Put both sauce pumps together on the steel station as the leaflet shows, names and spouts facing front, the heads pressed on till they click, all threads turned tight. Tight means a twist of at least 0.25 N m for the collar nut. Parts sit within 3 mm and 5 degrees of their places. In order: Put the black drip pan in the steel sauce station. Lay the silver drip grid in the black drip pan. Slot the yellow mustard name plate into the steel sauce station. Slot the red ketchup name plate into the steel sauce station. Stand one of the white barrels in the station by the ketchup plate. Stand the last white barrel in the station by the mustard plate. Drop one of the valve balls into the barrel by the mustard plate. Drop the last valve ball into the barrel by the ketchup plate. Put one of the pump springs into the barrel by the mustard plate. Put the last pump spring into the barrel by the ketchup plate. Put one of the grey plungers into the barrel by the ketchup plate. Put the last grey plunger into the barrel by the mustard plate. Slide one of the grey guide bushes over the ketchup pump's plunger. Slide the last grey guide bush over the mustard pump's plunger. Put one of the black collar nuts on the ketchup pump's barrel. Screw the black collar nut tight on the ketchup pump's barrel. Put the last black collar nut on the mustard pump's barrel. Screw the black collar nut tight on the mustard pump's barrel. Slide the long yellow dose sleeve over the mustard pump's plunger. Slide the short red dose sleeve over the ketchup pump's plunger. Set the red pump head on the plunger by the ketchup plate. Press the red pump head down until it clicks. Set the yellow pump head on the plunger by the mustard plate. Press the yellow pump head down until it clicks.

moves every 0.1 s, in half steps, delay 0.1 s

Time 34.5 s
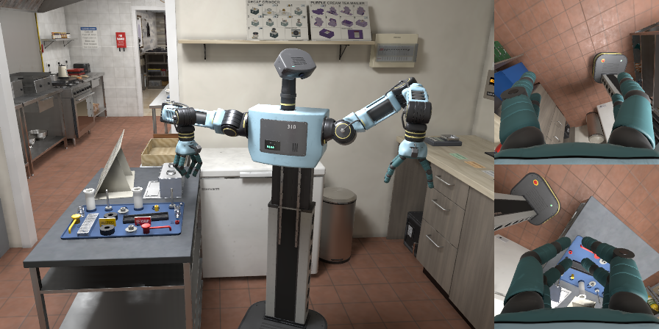C518 R442634621501600499419500442015t519484630i519515630m481515630r481485630e418588691 L631615557500600500406500533112t519566631i519434631m481434631r481566631e651556631

R400558587503592503500i500503501m500503501r500497501e533588597
R398558587503592503500e541568590
R398558589503594503500e546548586
R396558590503594503500e548538577
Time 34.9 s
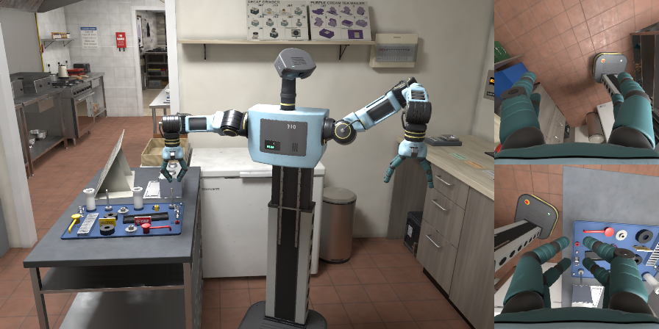C518 R426643634501600499401501489019t519482631i519517631m481517631r481483631e422605708 L631615557500600500406500533112t519566631i519434631m481434631r481566631e651556631

R396558590503594503500e547530569
R396558590503594503500e543524556
R396558590503592501500e541522548
R396558590503592501500e536520539
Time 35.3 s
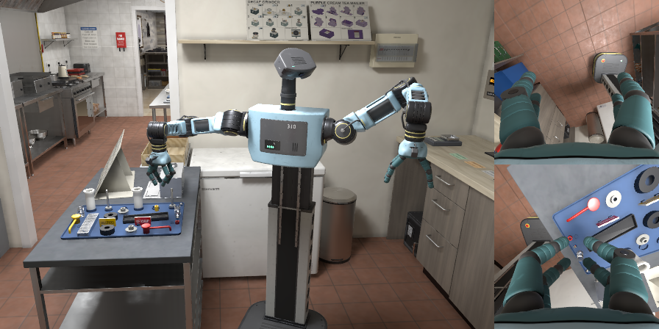C518 R410653648501600499409501541019t519482631i519518631m481518631r481483631e430611720 L631615557500600500406500533112t519566631i519434631m481434631r481566631e651556631

R396558590503592501500e528518527
R398558589503594503500e521514519
R398560589503592503500e514514510
R403560586503588503500
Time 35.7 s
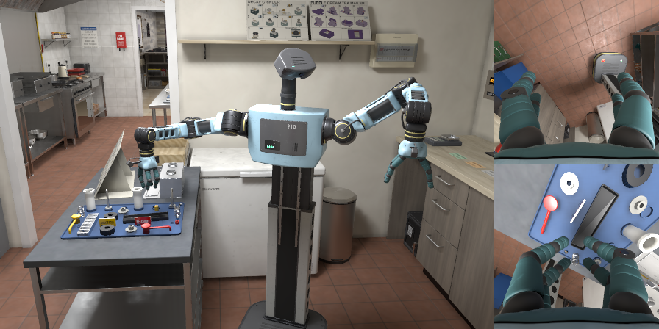C518 R393662662501600500441501580019t519482631i519518631m481518631r481483631e435614725 L631615557500600500406500533112t519566631i519434631m481434631r481566631e651556631

R421566569501570502500
R446568549501550502500
R471552528
R486528515501512504500
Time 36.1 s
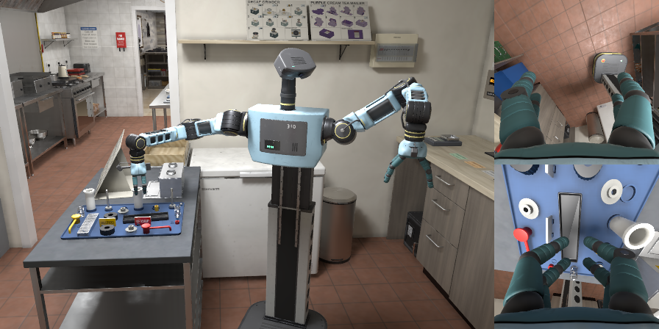C518 R382673672502600500475501597019t519482631i519518631m481518631r481483631e436615725 L631615557500600500406500533112t519566631i519434631m481434631r481566631e651556631

hold
hold
hold
hold
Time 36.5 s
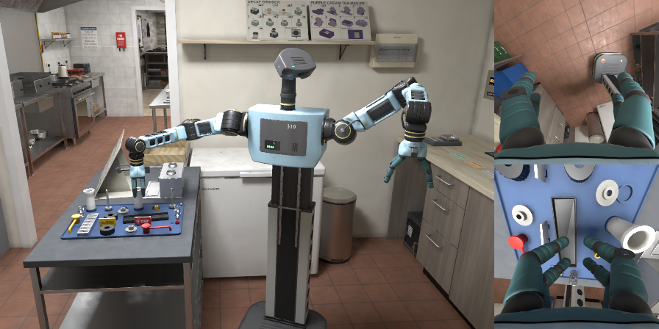C518 R380675673500600500477500597019t519482631i519518631m481518631r481483631e436615725 L631615557500600500406500533112t519566631i519434631m481434631r481566631e651556631

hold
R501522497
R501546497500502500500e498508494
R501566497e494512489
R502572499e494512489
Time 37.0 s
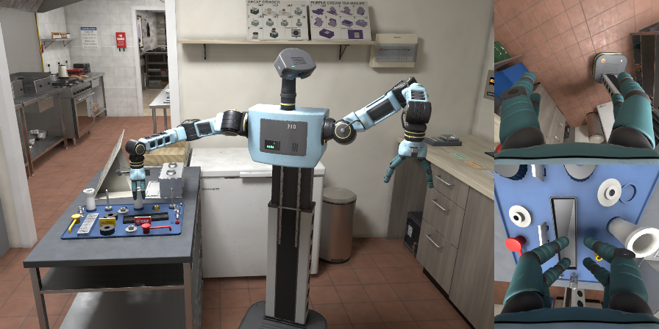C518 R380679673500600500478500598019t519482631i519518631m481518631r481483631e436616725 L631615557500600500406500533112t519566631i519434631m481434631r481566631e651556631

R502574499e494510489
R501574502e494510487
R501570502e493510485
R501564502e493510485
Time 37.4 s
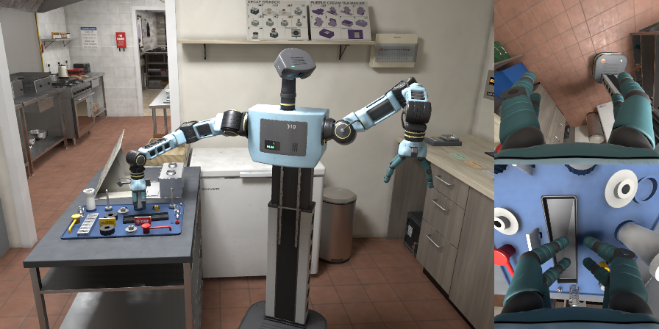C518 R380692672501600500478500598019t519482631i519518631m481518631r481483631e435617723 L631615557500600500406500533112t519566631i519434631m481434631r481566631e651556631

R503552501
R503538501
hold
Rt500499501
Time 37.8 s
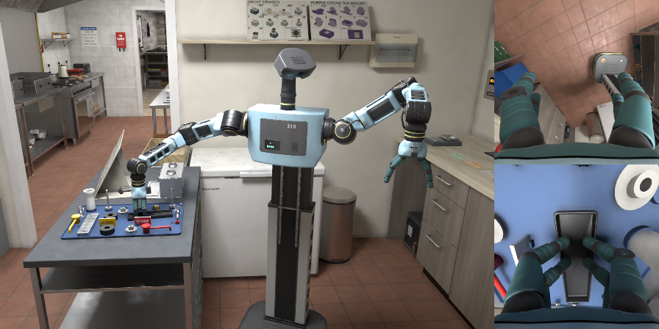C518 R380700672500600500478500598016t519484630i519516630m481516630r481484630e433619721 L631615557500600500406500533112t519566631i519434631m481434631r481566631e651555631

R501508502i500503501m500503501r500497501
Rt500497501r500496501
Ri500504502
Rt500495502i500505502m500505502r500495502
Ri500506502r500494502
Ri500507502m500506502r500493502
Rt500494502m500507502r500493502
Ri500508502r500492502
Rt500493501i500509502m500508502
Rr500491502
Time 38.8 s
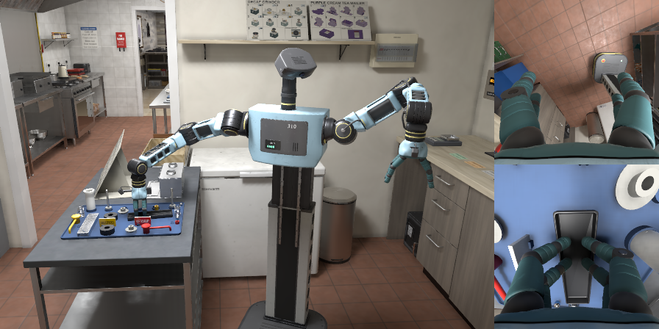C518 R380700672500600500478500598014t519484630i519515630m481515630r481485630e434619720 L631615557500600500406500533112t519566631i519434631m481434631r481566631e651555631

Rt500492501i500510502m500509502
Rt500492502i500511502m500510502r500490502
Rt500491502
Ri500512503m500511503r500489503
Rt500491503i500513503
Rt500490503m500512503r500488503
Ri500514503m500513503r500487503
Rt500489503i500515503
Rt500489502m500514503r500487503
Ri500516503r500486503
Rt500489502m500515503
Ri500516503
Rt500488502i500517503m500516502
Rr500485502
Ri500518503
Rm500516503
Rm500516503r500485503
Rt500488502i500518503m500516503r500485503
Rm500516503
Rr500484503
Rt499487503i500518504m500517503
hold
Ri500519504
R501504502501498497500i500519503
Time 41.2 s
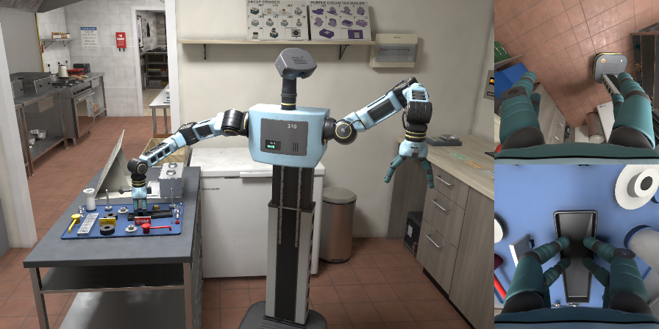C518 R380700672499600500478500598019t518482631i519517631m481518631r481482631e433619720 L632615557500600500406500533112t519566631i519434631m481434631r481566631e651555631

R501478502501488497500
R504452501499476498500
R508442499500452500500t500488502
R515448500500430500500e510488518
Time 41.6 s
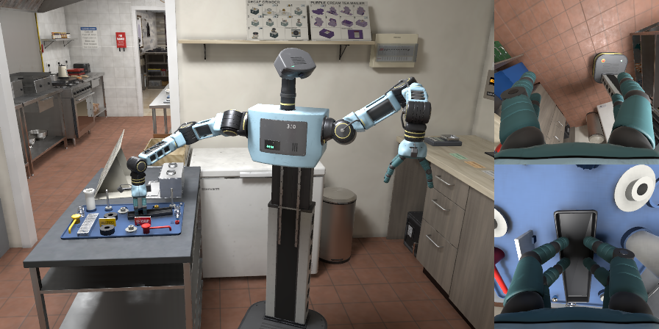C518 R380696672500600500471500596020t518482631i519517631m481518631r481482631e434618721 L631615557500600500406500533112t519566631i519434631m481434631r481566631e651555631

R518468498500414500500m500517503e506490513
R520484498500408500500t501488502i500519502e502492508
R518494496500408500500e502490508
R518498496502408499500i500520502e502490506
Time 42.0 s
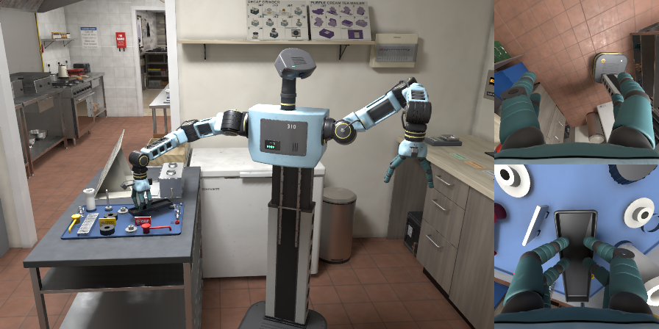C518 R383691672500600500431500572020t518482631i519518631m481518631r481482631e435616724 L631615557500600500406500533112t519566631i519434631m481434631r481566631e651556631

R518498498502408499500e502490506
R518498498500406500500e502490506
R518496498499406498500e502490506
R518498498499406498500e502490506
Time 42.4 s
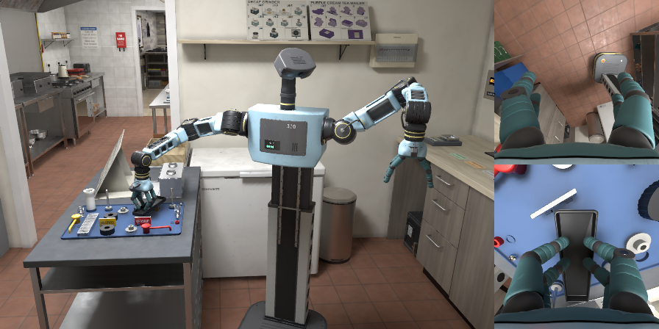C518 R386691671499600500404499528020t519482631i519518631m481518631r481482631e436614725 L631615557500600500406500533112t519566631i519434631m481434631r481566631e651555631

R518498498500408500500t501488502e502490506
R518498498500408500500e502490506
R518498498500408500500r500485502e502490506
R518498498502406499500e499490503
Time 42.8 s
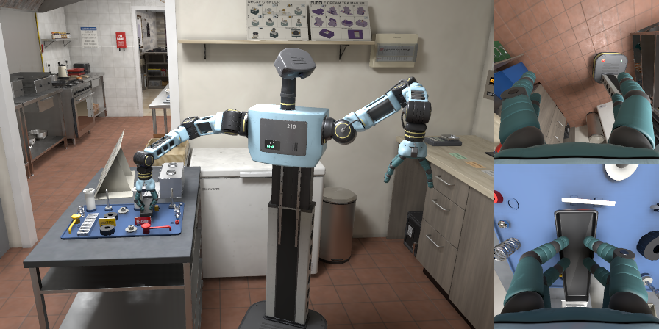C518 R389690671500600500403500476020t519482631i519518631m481517631r481482631e436613726 L631615557500600500406500533112t519566631i519434631m481434631r481566631e651555631

R518498496500406500500m500518503e502490506
R516498497500406500500t499500499i500503500m500505500r500496500e502490506
R516498497500408500500t499509498i500488498m500490498r500509498e502490506
R518498498500408500500t499510498i500484498m500487498r500512498e501490504
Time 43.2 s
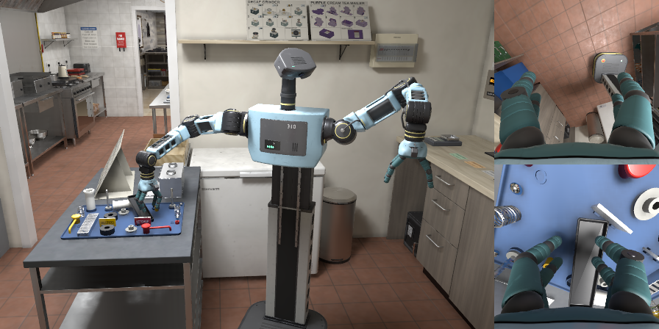C518 R391690670499600500428500430044t519473633i519533633m481531633r481470633e436611727 L631615557500600500406500533112t519566631i519434631m481434631r481566631e651556631

R518498498500406500500t500507499m500489498e501490504
R518498498500406500500r500506499e501490504
R518498498500406500500e501490504
R518498498500410500500e501490504
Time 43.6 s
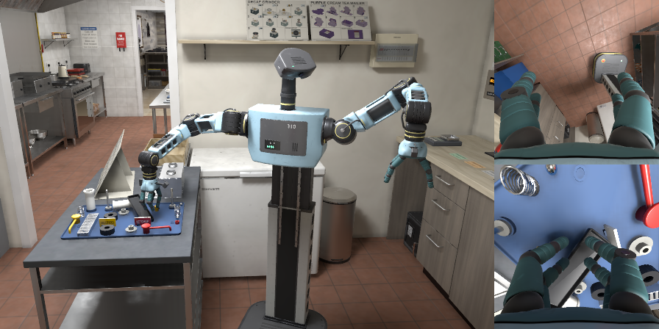C518 R394690670499600500473500404021t519482631i519519631m481519631r481481631e437609728 L631615557500600500406500533112t519566631i519434631m481434631r481566631e651555631

R516498499500420500500e501494502
R514498498500434500500
R508500499500456500500
hold
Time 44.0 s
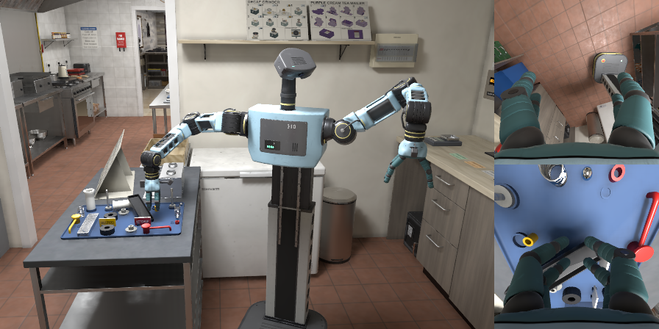C518 R397690669499600500517500401021t519482631i519519631m481518631r481482631e437608729 L631615557500600500406500533112t519566631i519434631m481434631r481566631e651556631

hold
hold
hold
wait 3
R489498499500518500500
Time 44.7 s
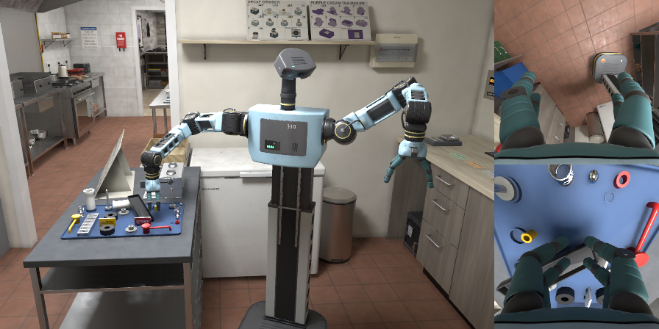C518 R397690669500600499523500403021t519482631i519519631m481518631r481482631e437608729 L631615557500600500406500533112t519566631i519434631m481434631r481566631e651556631

R473496496500536500500
R458494493500556500500
R446492490500568500500e476506472
R442492489500576500500e473504467
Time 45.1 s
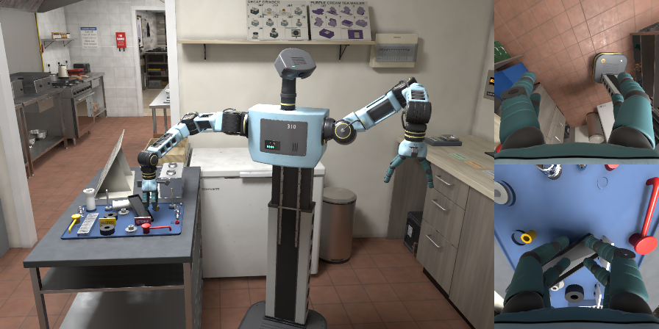C518 R393689668500600500503500400021t519482631i519519631m481518631r481482631e435607727 L631615557500600500406500533112t519566631i519434631m481434631r481566631e651556631

R439492488500578500500e471506463
R439492488500580500500
R442492489500578500500
R449498491501570502500
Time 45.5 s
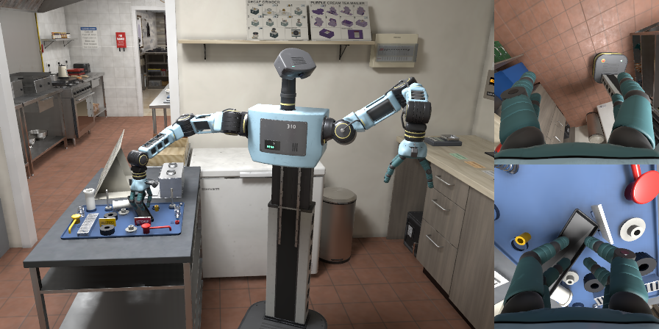C518 R383688666501600500460500408021t519482631i519519631m481518631r481482631e431608721 L631615557500600500406500533112t519566631i519434631m481434631r481566631e651556631

R458502493501556502500
R473504496501536502500
hold
R496500501
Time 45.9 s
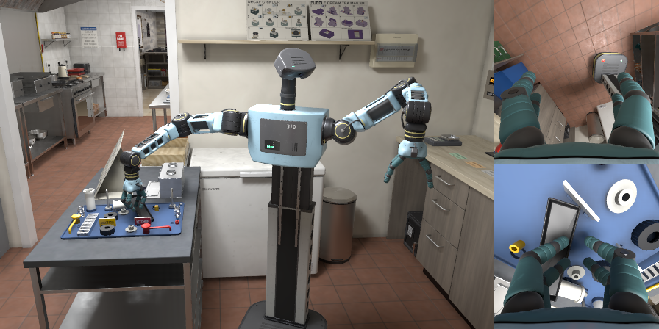C518 R376688665500600500434501425021t519482631i519519631m481518631r481482631e427607716 L631615557500600500406500533112t519566631i519434631m481434631r481566631e651556631

hold
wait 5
R503498503
hold
hold
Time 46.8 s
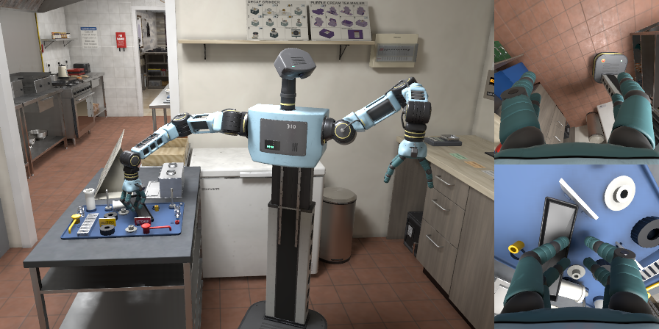C518 R376689665500600500433500425021t519482631i519519631m481518631r481482631e426606715 L631615557500600500406500533112t519566631i519434631m481434631r481566631e651556631

hold
R497478524500522500500
R492454549500546500500
R486430574500572500500
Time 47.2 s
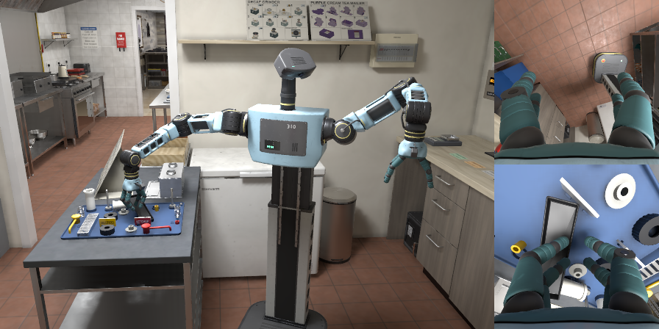C518 R375687666500600500430500429021t519482631i519519631m481518631r481482631e427607716 L631615557500600500406500533112t519566631i519434631m481434631r481566631e651556631

R482420590500586500500
R481426598500594500500
R482438600500596500500e536508541
R482460600500596500500e532508534
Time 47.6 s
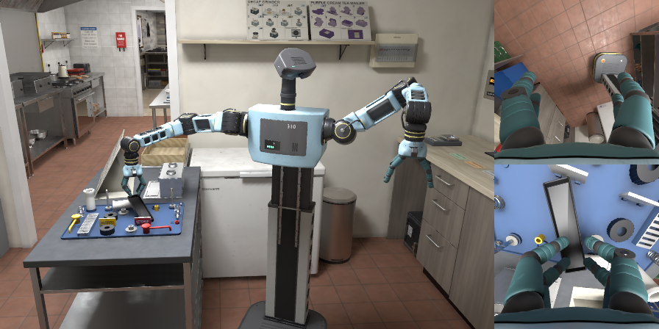C518 R373675680500600500405500468021t519482631i519519631m481518631r481482631e433607724 L631615557500600500406500533112t519566631i519434631m481434631r481566631e651556631

R481480598500596500500e528510527
R479494599502596499500e523510520
R481500598502596499500
R481504598502596499500
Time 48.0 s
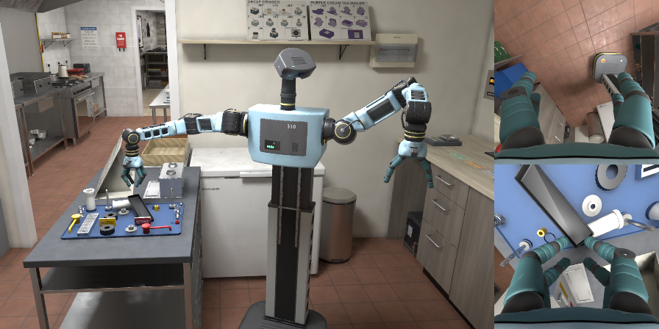C518 R369671696500600499402500522021t519482631i519519631m481518631r481482631e438609729 L631615557500600500406500533112t519566631i519434631m481434631r481566631e651556631

R481514598500596500500
R482540596501592502500
R482568590501586502500
R488586567503564501500
